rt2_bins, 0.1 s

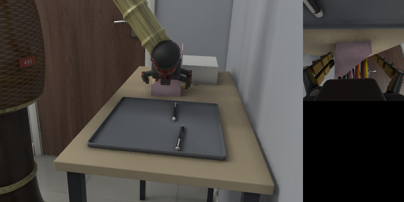R 546 325 48, -26 81 -53, -95 -30 0, 132. Base. Camera 893 -656 347, -36 87 -34, 92 39 2

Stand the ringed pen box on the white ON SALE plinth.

0 126 134 125 128 128 128 1 128 128 128
